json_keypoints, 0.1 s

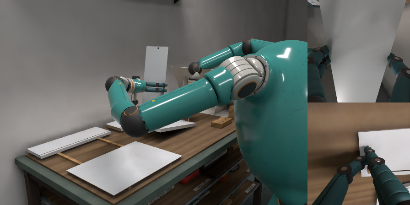R 530 -127 71, 0 16 -99, -10 98 16, 0, tips 0 18 141, 12 20 157, -12 21 157. L 529 135 253, 12 -98 -17, 99 12 1, 110, tips 0 65 146, 12 -62 147, -12 -62 147. Base. Camera -386 979 480, 71 -66 -24, -68 -73 -3
{"right": {"points": [529.6, -146.8, 189.1, 531.0, -136.9, 69.1, 529.1, -117.3, 72.4], "thumb": [0.0, 18.1, 140.8], "index": [11.5, 19.5, 157.5], "middle": [-11.5, 20.7, 157.3]}, "left": {"points": [514.2, 252.4, 273.0, 593.6, 143.1, 253.4, 464.3, 127.0, 252.4], "thumb": [0.0, 65.2, 145.8], "index": [11.5, -62.3, 147.0], "middle": [-11.5, -62.3, 147.0]}, "base": [0.0, 0.0, 0.000]}

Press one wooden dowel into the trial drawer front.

{"right": {"points": [541.0, -146.8, 202.4, 543.0, -139.0, 82.2, 541.0, -119.3, 85.2], "thumb": [0.0, 34.1, 125.8], "index": [11.5, 5.5, 154.5], "middle": [-11.5, 14.1, 156.4]}, "left": {"points": [514.5, 254.0, 273.0, 586.6, 143.8, 253.2, 471.9, 129.5, 252.4], "thumb": [0.0, 26.6, 146.0], "index": [11.5, -25.8, 147.8], "middle": [-11.5, -30.0, 148.0]}, "base": [-0.1, 0.1, 0.000]}
